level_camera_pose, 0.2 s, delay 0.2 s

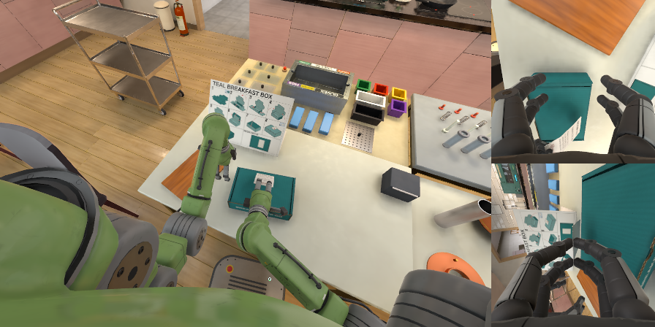R 69 654 312, 19 50 85, -11 87 -49, 0, tips 18 -6 146, 18 7 146, -18 7 146, -18 -6 146. L -78 670 403, 5 100 6, 22 -7 97, 84, tips 18 50 147, 18 -50 147, -18 -50 147, -18 49 147. Base. Camera 1609, 0 85 53, 100 0 0
R517664328519550585489587451000t500500500i500500500m500500500r500500500 L481668351505600506522493597084t500500500i500500500m500500500r500500500 B500500500

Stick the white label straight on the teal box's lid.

R517670328t500504498i500493497m500494497r500505498 L483674347506600503522496598084
